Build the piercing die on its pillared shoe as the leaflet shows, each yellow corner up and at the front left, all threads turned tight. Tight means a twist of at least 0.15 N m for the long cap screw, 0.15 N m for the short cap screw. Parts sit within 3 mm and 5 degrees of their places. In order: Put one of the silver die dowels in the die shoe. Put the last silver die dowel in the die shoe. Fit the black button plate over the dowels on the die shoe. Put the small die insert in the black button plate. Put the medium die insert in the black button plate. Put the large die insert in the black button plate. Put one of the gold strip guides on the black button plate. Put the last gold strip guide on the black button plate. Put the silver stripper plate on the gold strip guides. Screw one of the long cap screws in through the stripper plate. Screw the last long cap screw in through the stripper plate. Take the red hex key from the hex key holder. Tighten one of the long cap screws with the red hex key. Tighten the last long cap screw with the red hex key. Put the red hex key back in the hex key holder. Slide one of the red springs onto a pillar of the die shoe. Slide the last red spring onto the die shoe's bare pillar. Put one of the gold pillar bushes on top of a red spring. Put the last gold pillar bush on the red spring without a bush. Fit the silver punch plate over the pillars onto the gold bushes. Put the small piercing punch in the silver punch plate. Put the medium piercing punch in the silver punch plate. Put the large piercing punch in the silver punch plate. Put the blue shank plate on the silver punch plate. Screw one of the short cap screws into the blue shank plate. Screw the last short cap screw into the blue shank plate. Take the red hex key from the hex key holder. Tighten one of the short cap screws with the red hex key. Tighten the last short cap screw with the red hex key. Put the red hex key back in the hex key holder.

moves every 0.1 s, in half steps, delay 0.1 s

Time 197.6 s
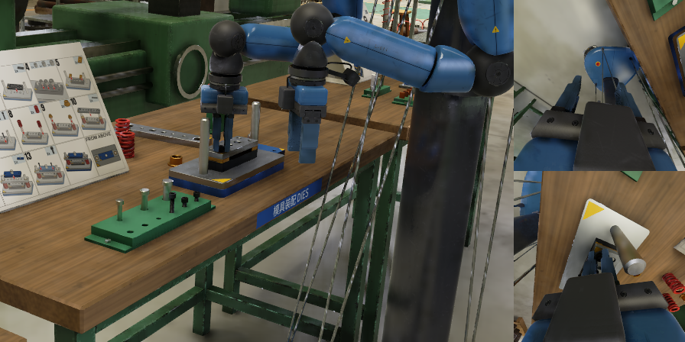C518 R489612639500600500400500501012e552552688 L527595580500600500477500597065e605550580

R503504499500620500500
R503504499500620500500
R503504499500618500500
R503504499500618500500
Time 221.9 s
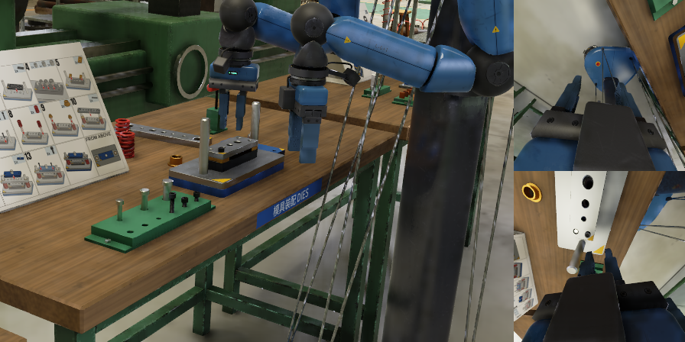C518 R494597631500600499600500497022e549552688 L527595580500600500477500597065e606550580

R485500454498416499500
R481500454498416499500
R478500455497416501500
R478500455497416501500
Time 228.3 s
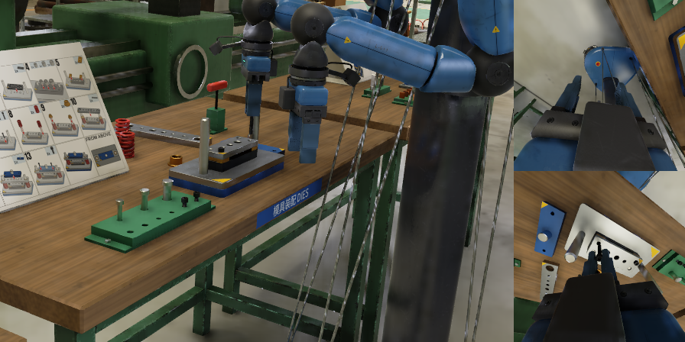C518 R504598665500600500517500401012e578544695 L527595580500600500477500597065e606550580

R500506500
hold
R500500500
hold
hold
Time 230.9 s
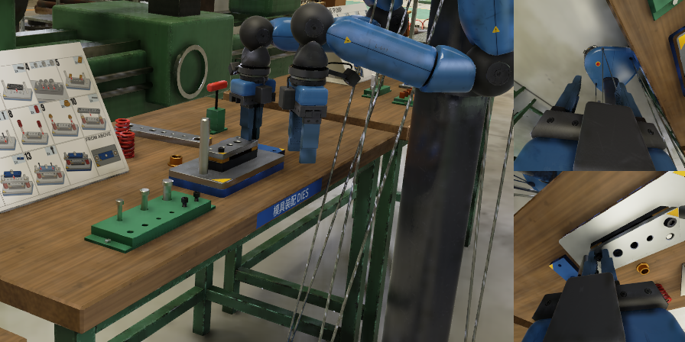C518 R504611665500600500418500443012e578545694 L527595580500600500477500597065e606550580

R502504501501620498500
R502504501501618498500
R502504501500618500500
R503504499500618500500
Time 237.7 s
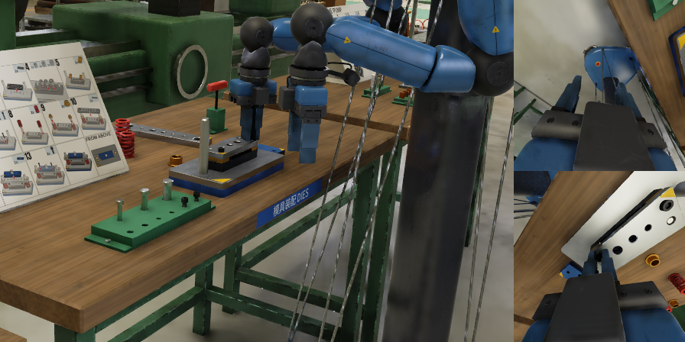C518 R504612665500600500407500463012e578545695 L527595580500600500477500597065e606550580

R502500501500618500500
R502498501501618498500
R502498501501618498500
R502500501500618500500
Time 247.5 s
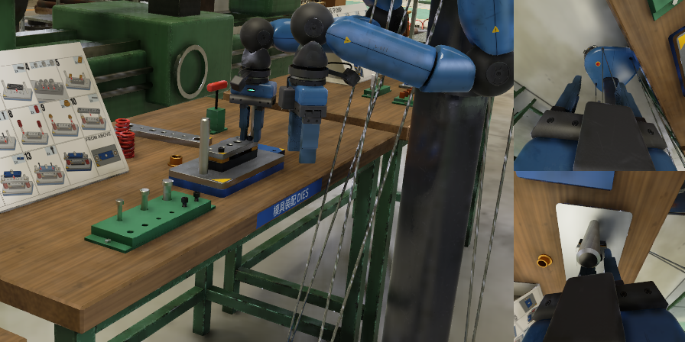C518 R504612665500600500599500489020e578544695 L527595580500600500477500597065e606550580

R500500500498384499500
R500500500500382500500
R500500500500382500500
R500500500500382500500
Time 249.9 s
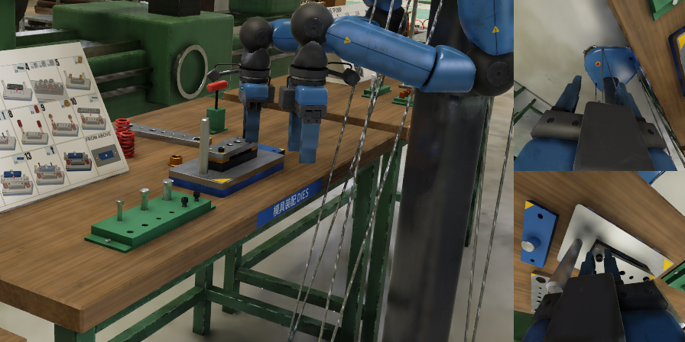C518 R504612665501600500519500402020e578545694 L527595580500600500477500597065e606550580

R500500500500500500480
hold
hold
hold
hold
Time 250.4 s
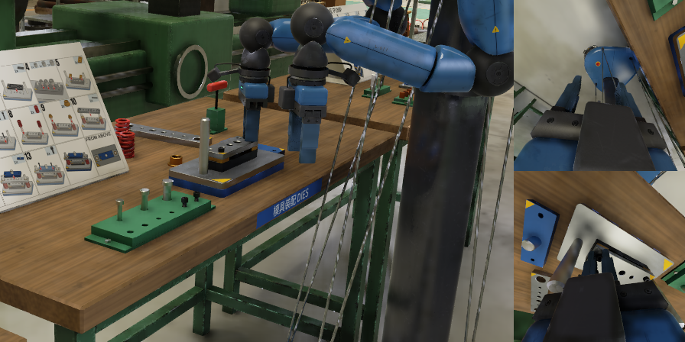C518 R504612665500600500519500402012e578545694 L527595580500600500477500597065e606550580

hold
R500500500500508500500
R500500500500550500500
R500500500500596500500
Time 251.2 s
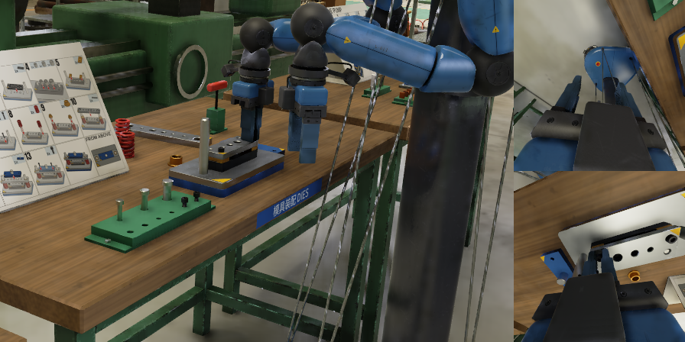C518 R504612665500600500432500426012e578545695 L527595580500600500477500597065e606550580

R500500500500618500500
R502500501500618500500
R502500501500618500500
R502500501500618500500
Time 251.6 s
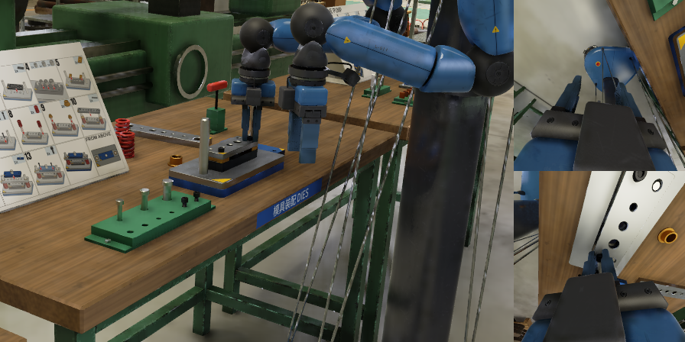C518 R504612665500600500400500496012e578545695 L527595580500600500477500597065e606550580

R502500501500616500500
R502500501500616500500
R503500499500618500500
R503500499500618500500
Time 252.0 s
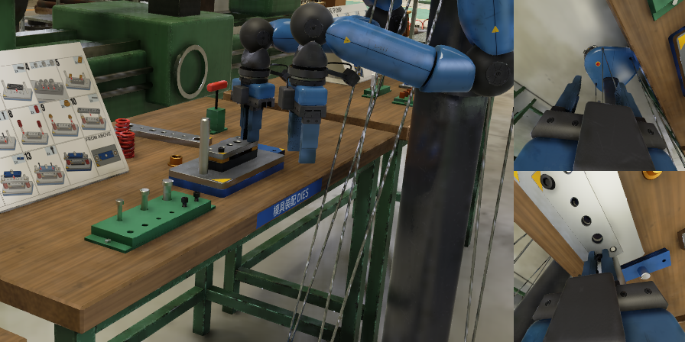C518 R504612665500600500443500582012e578544695 L527595580500600500477500597065e606550580

R503500499498618499500
R503500499498618499500
R503500499500616500500
R503500499500616500500
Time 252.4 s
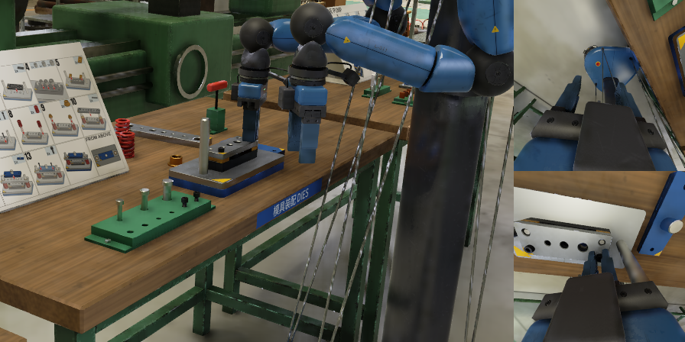C518 R504612665500600500529500596012e578544695 L527595580500600500477500597065e606550580

R503500499498618499500
R503500499498618499500
R503500499500618500500
R503500499500618500500
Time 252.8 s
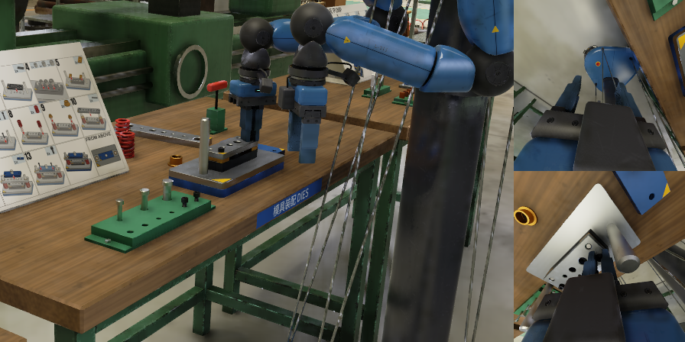C518 R504612665500600500593500537012e578544695 L527595580500600500477500597065e606550580

R501500498500616500500
R501500498500616500500
R501500498500618500500
R501500498500610500500
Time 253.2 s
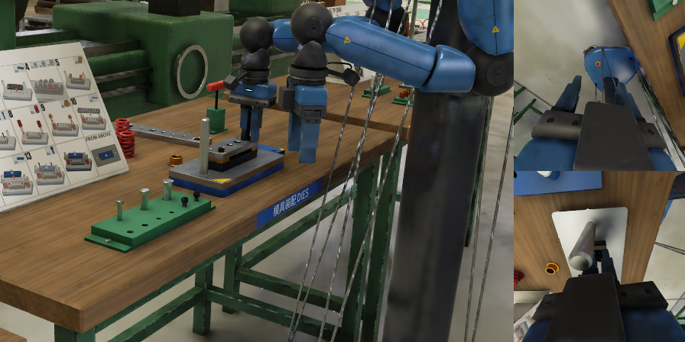C518 R504612665500600500587500451012e578545695 L527595580500600500477500597065e606550580

R501500498500568500500
R501500498500524500500
hold
hold
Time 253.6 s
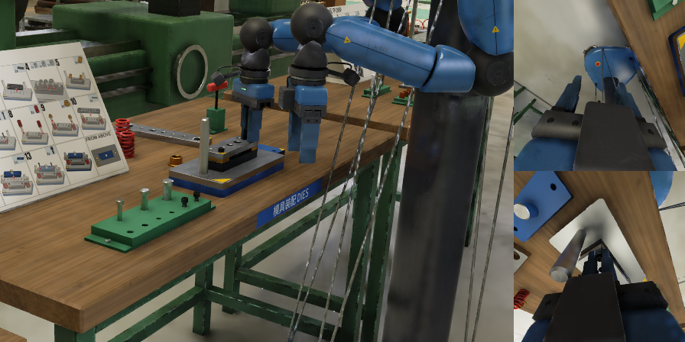C518 R504612665500600500559500420012e578545695 L527595580500600500477500597065e606550580

R501500498500500500510
hold
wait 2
R500500500500498500500
R500500500
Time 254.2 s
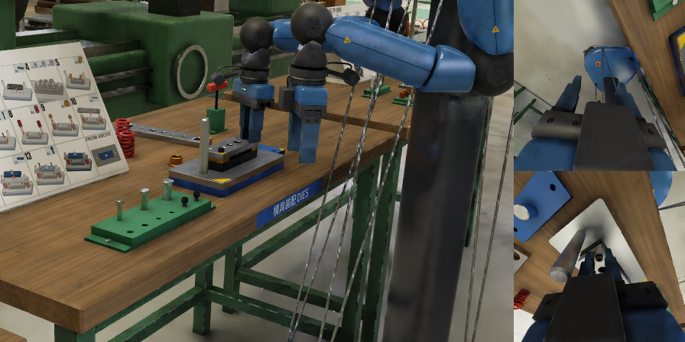C518 R504612665500600500559500419022e578545695 L527595580500600500477500597065e606550580

hold
hold
R500488500
R499474502
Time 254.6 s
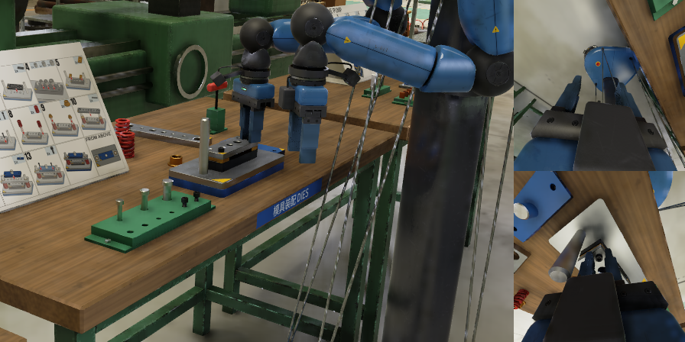C518 R504612665500600500560500420022e578545695 L527595580500600500477500597065e606550580

R491460507501498498500
R481452512503496495500
R463456527507490492500
R446464545511482490518
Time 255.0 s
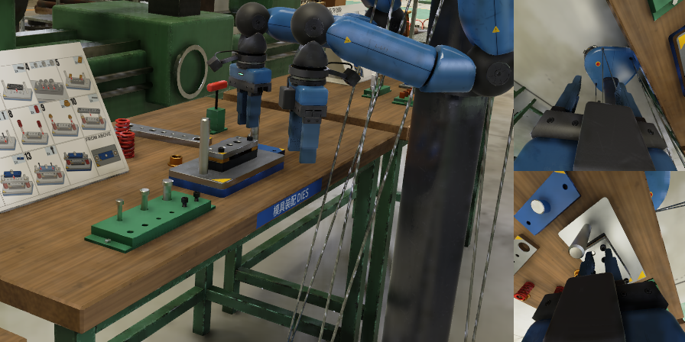C518 R501603667502600502562500421022e577545692 L527595580500600500477500597065e606550580

R438472566512480488500
R440478583509482489500
R448480597504484489500
R458478603502486492500
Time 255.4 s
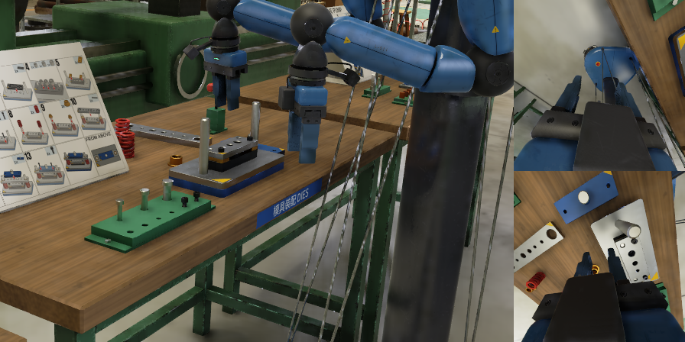C518 R488597682510599508572499431038e564550682 L527595580500600500477500597065e606550580

R469476607500488500500
R477476610497488505500
R483476611498488508500
R488476611499486509500
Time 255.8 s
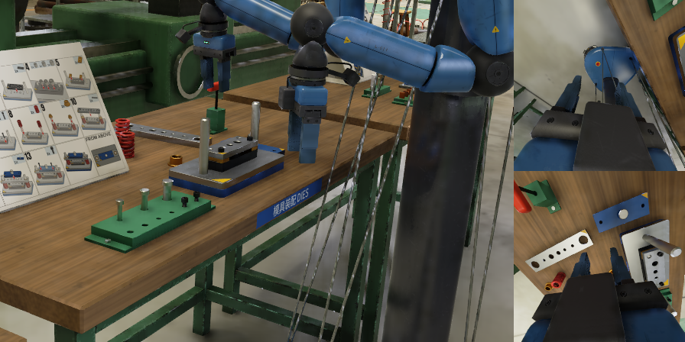C518 R482593703509599507577497437040e552552678 L527595580500600500477500597065e606550580

R490478612498486511500
R492480612499488509500
R497484607499488506500
R500492598497488505500
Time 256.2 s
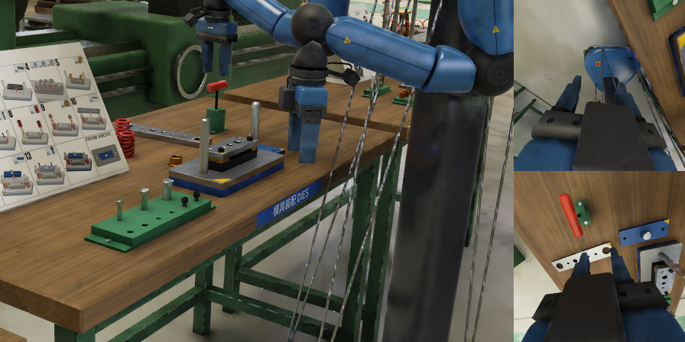C518 R480588727502600505583502444040e542553681 L527595580500600500477500597065e606550580

R502506580496490502500
R501518557496494500500
R501526533497496498500
R500528516497498498500
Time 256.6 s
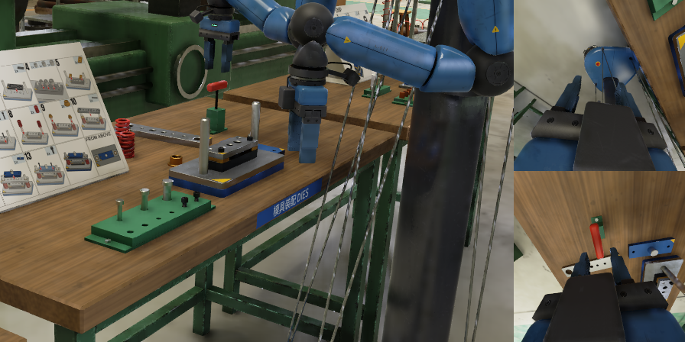C518 R480589746499600501587501451040e534552689 L527595580500600500477500597065e606550580

R500520507
R501512503
hold
hold
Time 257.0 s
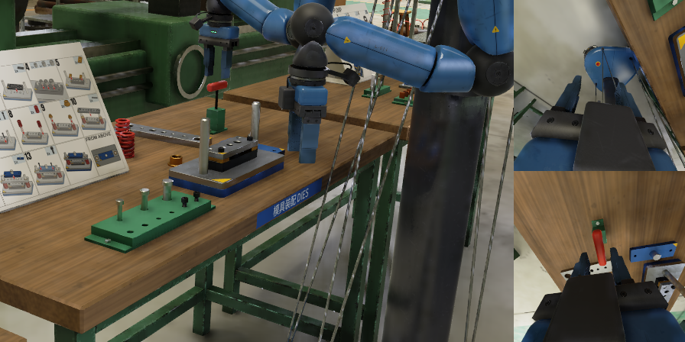C518 R480594747500600500587500451040e533552690 L527595580500600500477500597065e606550580

hold
R500510500
R502524501
R503542502
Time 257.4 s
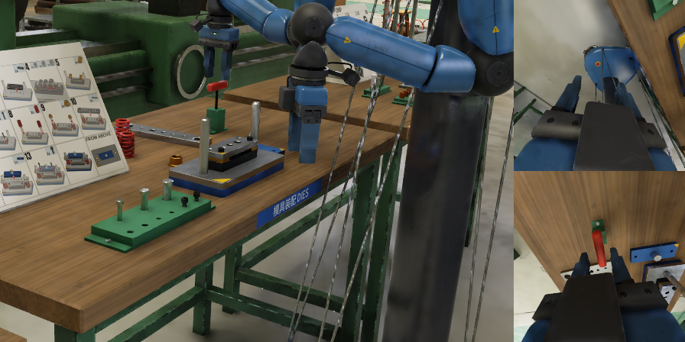C518 R480595747500600500587500451040e533552690 L527595580500600500477500597065e606550580

R502556501
R500562500
R501560498
R501548498502500501500
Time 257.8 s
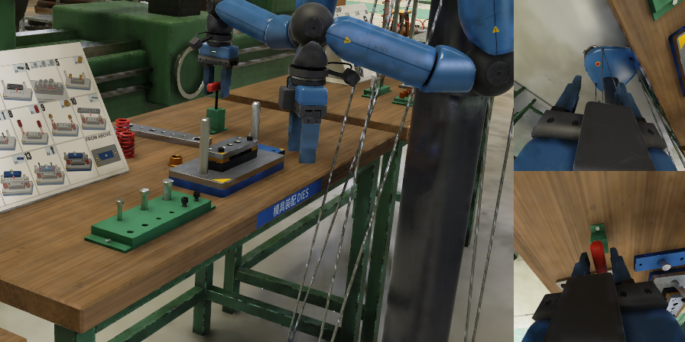C518 R481608748500600500587499451040e534552689 L527595580500600500477500597065e606550580

R500532500
R500516500
hold
hold
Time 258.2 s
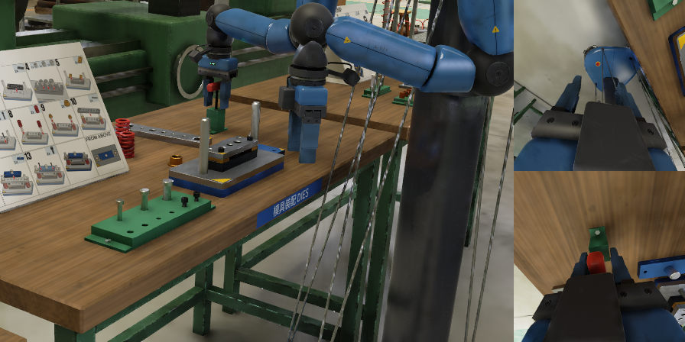C518 R481614747500600500587500451040e535552688 L527595580500600500477500597065e606550580

R500498500500500500460
hold
hold
hold
hold
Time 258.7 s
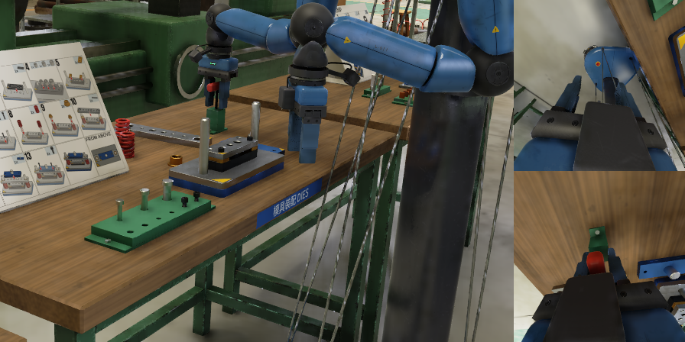C518 R481614747500600500587500451025e535552688 L527595580500600500477500597065e606550580

hold
hold
hold
R500474500
R500446500
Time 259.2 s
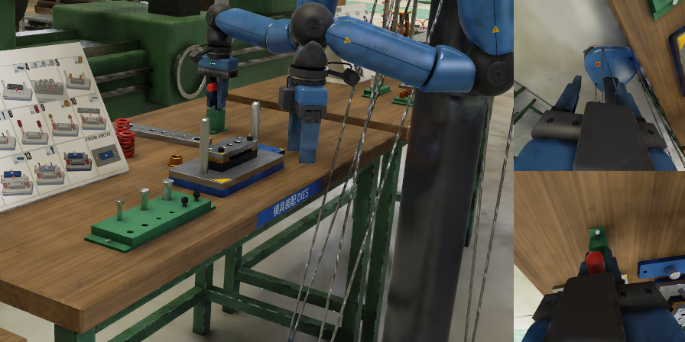C518 R481613747500600500587500451022e535552688 L527595580500600500477500597065e606550580

R500428500
R501422498
R501430491500494500500
R500446481500486500500
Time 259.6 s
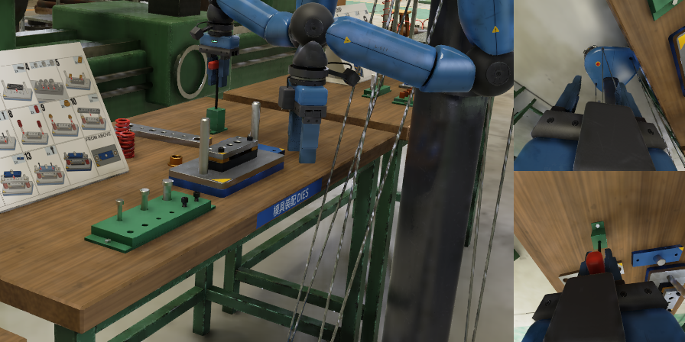C518 R481597747500600501588501452022e534552689 L527595580500600500477500597065e606550580

R497462466501464498500
R496476451501442498500
R496486440502428497500
R498492432502420497500
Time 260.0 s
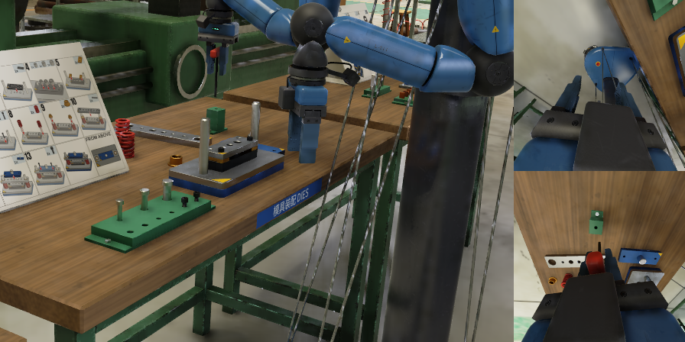C518 R480590738500600502599500483022e536553686 L527595580500600500477500597065e606550580

R498494429502418497500
R496496428500418496500
R495498430500418496500
R497498431499420497500
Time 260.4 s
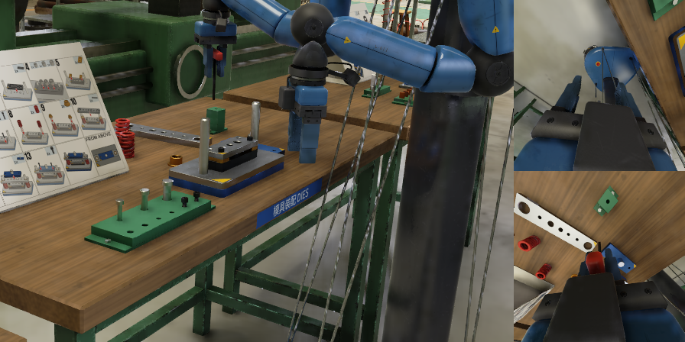C518 R479589723502600505589496545022e543553680 L527595580500600500477500597065e606550580

R498498429499420497500
R498498429500418496500
R499498427500418496500
R500498428500420496500
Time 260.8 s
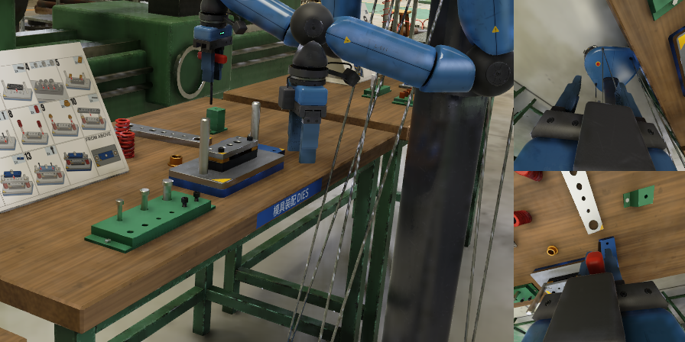C518 R479588707501600507546494589022e549553677 L527595580500600500477500597065e605550580

R502496429500420496500
R505496429498418496500
R505496429498418496500
R508494428499420497500
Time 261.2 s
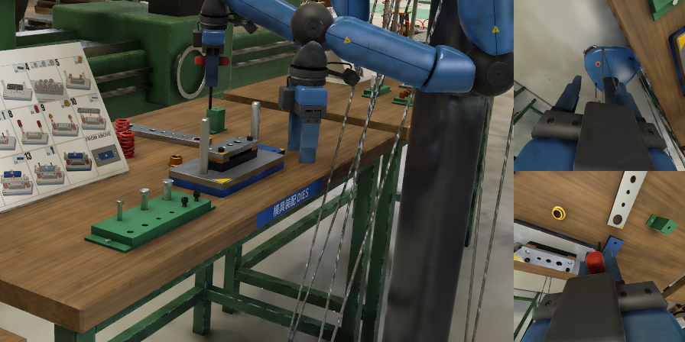C518 R480588691500600507485493599022e555552679 L527595580500600500477500597065e606550580

R512494428498420499500
R512494428496418500500
R512494428497418498500
R514494429497420498500
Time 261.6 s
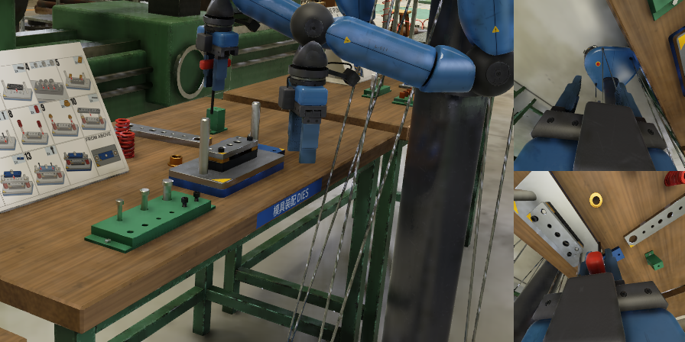C518 R482586675497600506430494571022e559551682 L527595580500600500477500597065e605550580

R514496429497420498500
R513496426498418499500
R513496426497418501500
R515498428497418498500
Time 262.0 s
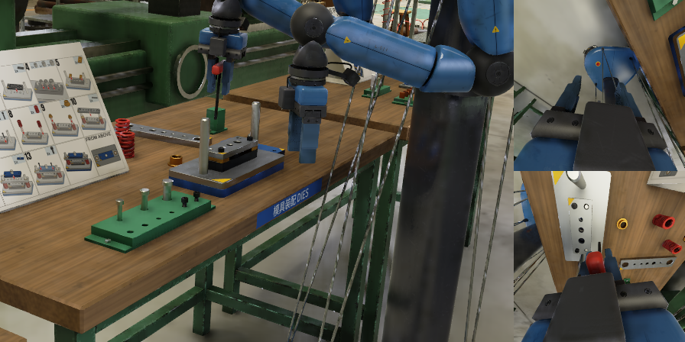C518 R485586659495600503401495516022e559551687 L527595580500600500477500597065e606550580

R514500429497418498500
R515506432499420497500
R513514438500428496500
R512522449500440496500
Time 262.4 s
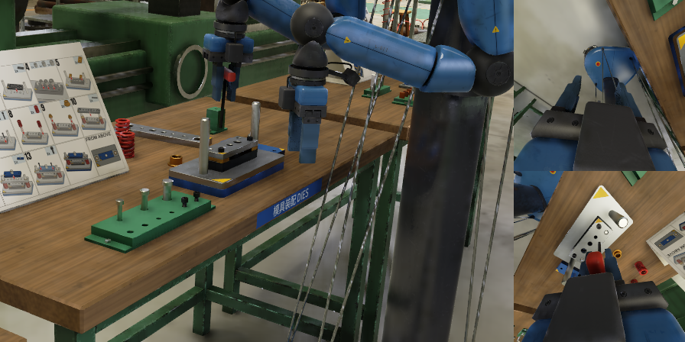C518 R489587644496600500410497456022e554552688 L527595580500600500477500597065e606550580

R509528466500462496500
R505526480500480496500
R503518490
R501510498
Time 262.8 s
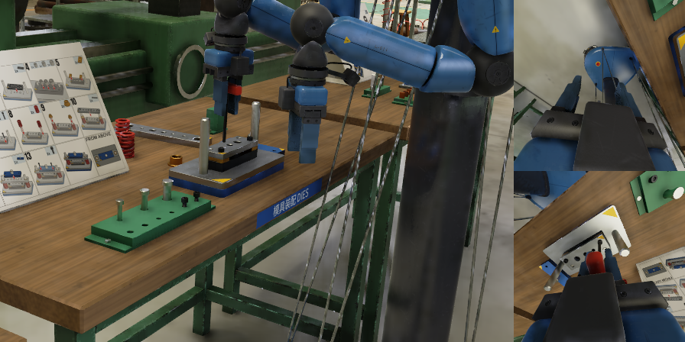C518 R491592637500600500424500434022e550552687 L527595580500600500477500597065e606550580

R500506500
hold
hold
R500500500
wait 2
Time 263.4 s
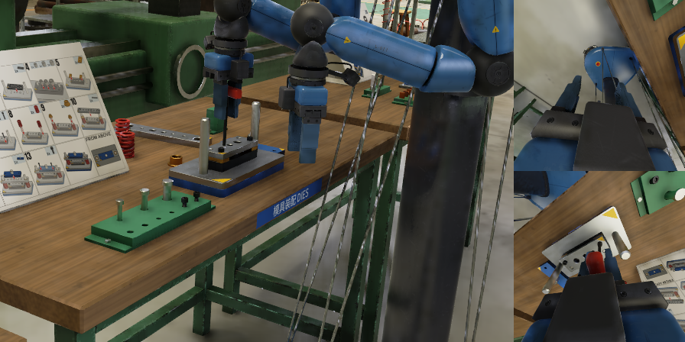C518 R491594637500600500424500435022e551552687 L527595580500600500477500597065e606550580

hold
R493504508502494501500
R490508513503488499500
R492510509
R498510503500500500500
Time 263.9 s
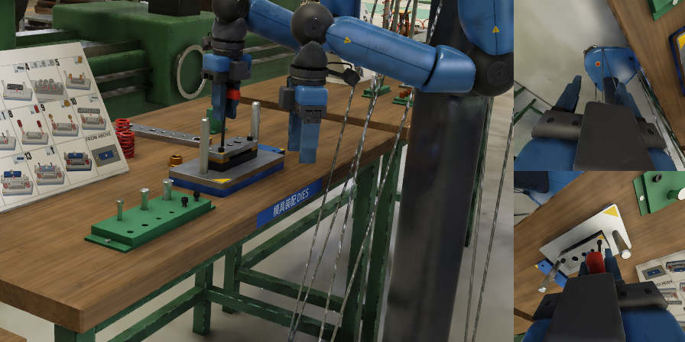C518 R489595639500600501427501431022e550552687 L527595580500600500477500597065e606550580

R500506500499514502500
R499504502502528501500
R500500500502546501500
R499500502500562500500
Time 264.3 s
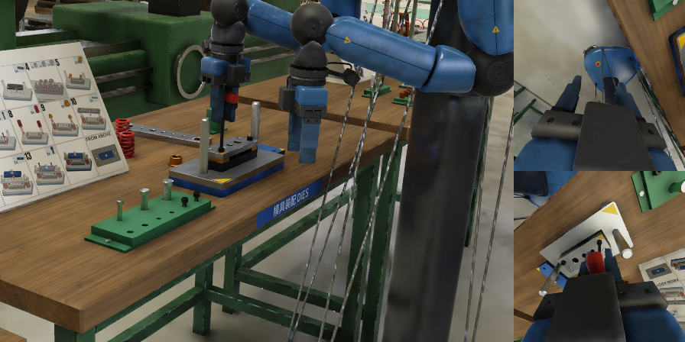C518 R489596639500600501421501439022e551552687 L527595580500600500477500597065e606550580

R499500502500568500500
R502500501502570501500
R502500501502570501500
R502500501500570500500
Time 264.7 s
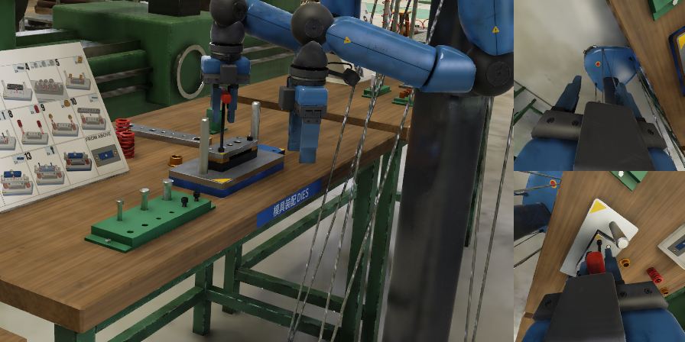C518 R489596639500600501401500485022e551552687 L527595580500600500477500597065e606550580

R502500501500570500500
R502500501500568500500
R502500501501568498500
R502500501501570498500
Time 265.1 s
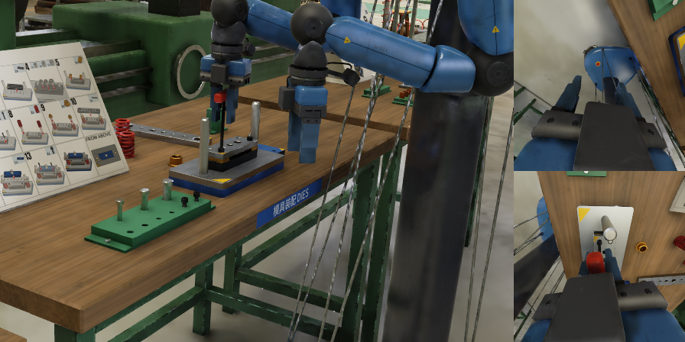C518 R489596639500600500407500537022e551552687 L527595580500600500477500597065e606550580

R502500501501570498500
R502500501501570498500
R502500501500570500500
R502500501500570500500
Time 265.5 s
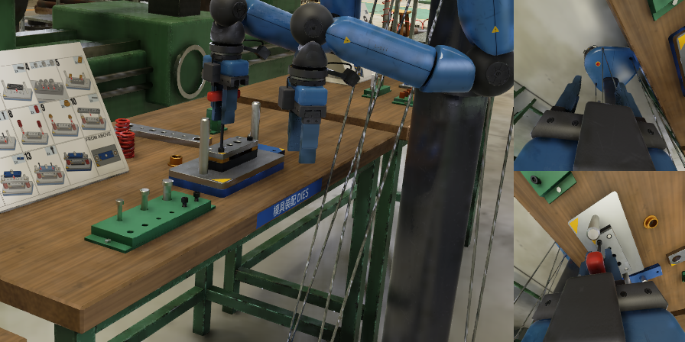C518 R489596639500600500439500579022e551552687 L527595580500600500477500597065e606550580

R503500499501570498500
R503500499501568498500
R501500498501556498500
R501500498500542500500
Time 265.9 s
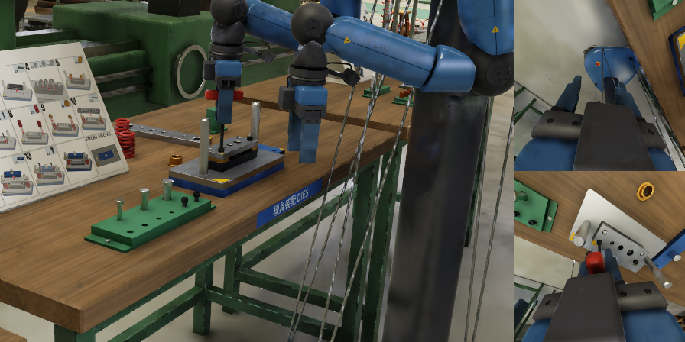C518 R489596639500600500487500599022e551552687 L527595580500600500477500597065e606550580

R501498498500530500500
R500498500498522499500
R500498500498514499500
hold
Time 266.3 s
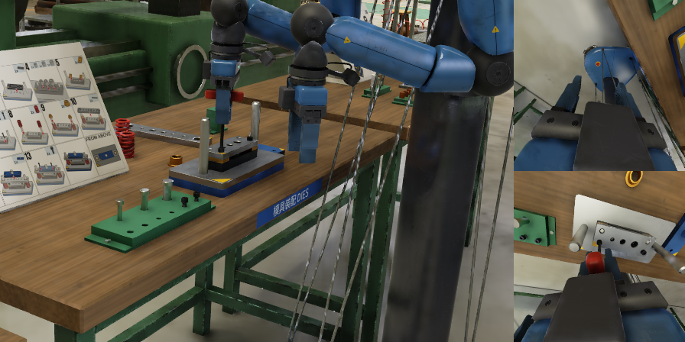C518 R489596639500600500511500599022e551552687 L527595580500600500477500597065e606550580

hold
R501498498500520500500
R501498498500540500500
R501500498500548500500
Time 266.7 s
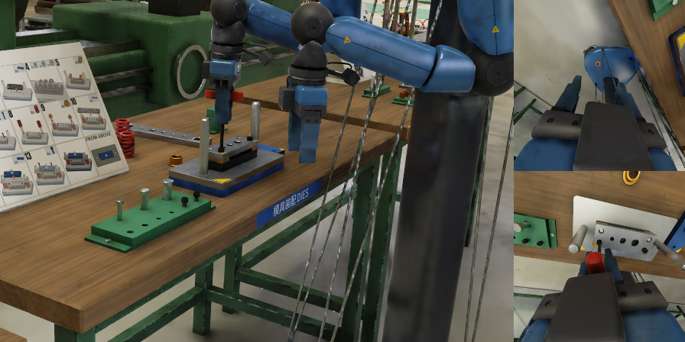C518 R489596639500600500514500599022e551552687 L527595580500600500477500597065e606550580

R501500498498546499500
R500500500498530499500
hold
hold
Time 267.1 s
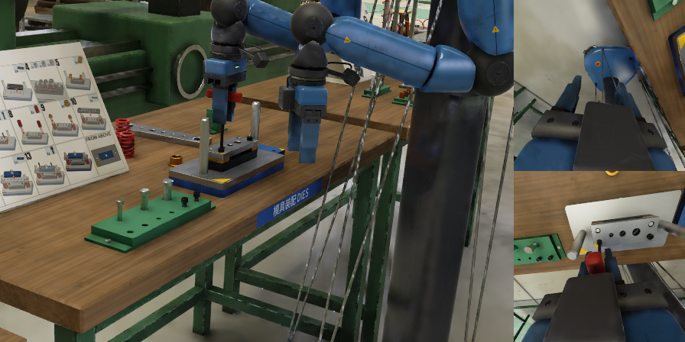C518 R489596639500600500545500590022e551552687 L527595580500600500477500597065e606550580

R501500498501494498500
R501498498500486500500
R500490500500488500500
R502478501498494499500
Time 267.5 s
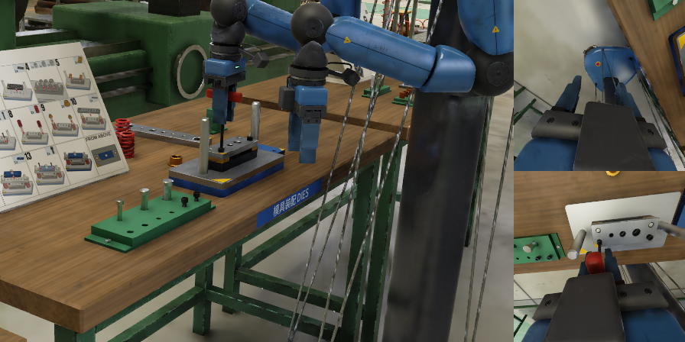C518 R489596639500600500541500591022e551552687 L527595580500600500477500597065e606550580

R502462504500490500500
R507452509499480502500
R511460516498456503500
R514476524500432504500
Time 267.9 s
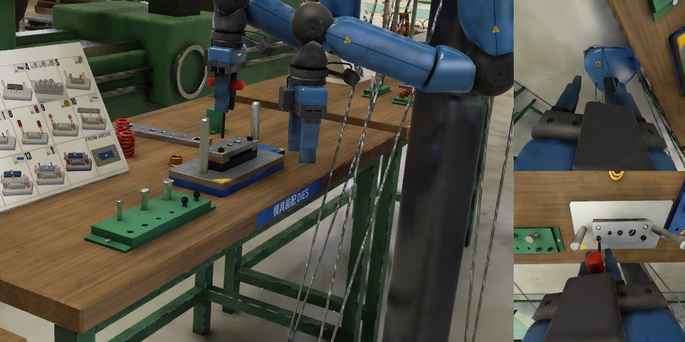C518 R490589640500600499532501595022e551552687 L527595580500600500477500597065e606550580

R516488528501418503500
R519494530501412503500
R519494530502412504500
R519494530503414502500
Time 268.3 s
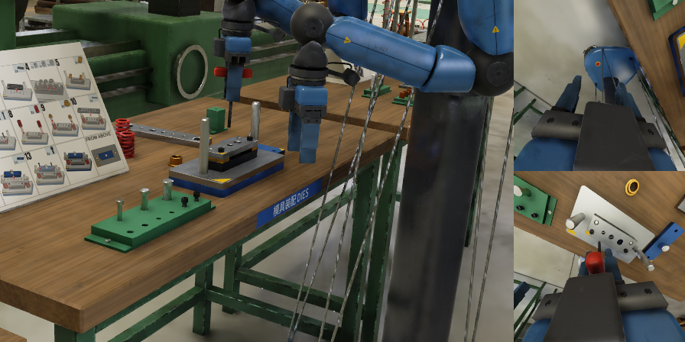C518 R493585645498600498482502598022e557551691 L527595580500600500477500597065e606550580

R521496531504412500500
R521498531504412500500
R519500530504414500500
R519500530503414499500
